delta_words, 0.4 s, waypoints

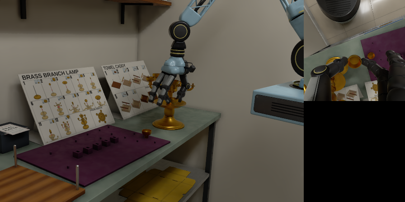R 107 291 1340, -2 100 1, -81 -1 -59, 35, tips 0 -30 175, 30 99 175, 0 28 178, -30 95 176. Camera 476, 1 23 97, 100 -5 0

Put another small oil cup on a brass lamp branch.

R right 69 up 64 away 65 ccw 20 close 15t500514496i500500500m500478493r500501500
